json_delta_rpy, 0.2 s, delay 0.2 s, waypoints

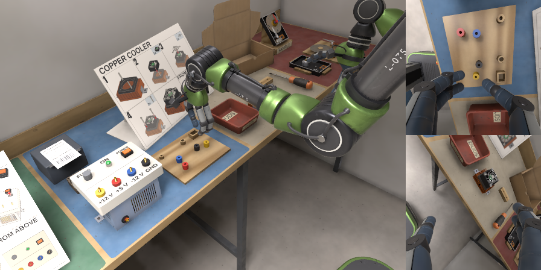R 491 -80 172, 57 14 -81, 80 -30 51, 126, tips 0 -75 146, 12 74 147, -12 74 147. L 608 317 106, -6 0 -100, 100 -3 -6, 29, tips 0 23 145, 12 -23 147, -12 -23 146. Base. Camera -64 722 703, 66 -41 -63, -57 -82 -7

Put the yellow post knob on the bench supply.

{"right": {"position": {"x": -0.4, "y": 0.3, "z": -0.3}, "rotation": {"roll": -0.1, "pitch": 0.1, "yaw": -0.1}, "index": {"index_x": 0.0, "index_y": -0.1, "index_z": 0.0}, "middle": {"middle_x": 0.0, "middle_y": -0.1, "middle_z": 0.0}}, "left": {"position": {"x": 5.6, "y": -24.0, "z": -46.5}, "rotation": {"roll": -0.1, "pitch": -0.2, "yaw": -0.8}, "grip": 0.16, "thumb": {"thumb_x": 0.0, "thumb_y": -3.3, "thumb_z": 0.1}, "index": {"index_x": 0.0, "index_y": 1.5, "index_z": 0.2}, "middle": {"middle_x": 0.0, "middle_y": 2.5, "middle_z": -0.2}}, "base": {"forward": 0.2, "left": 0.0, "turn_left": 0.0}}
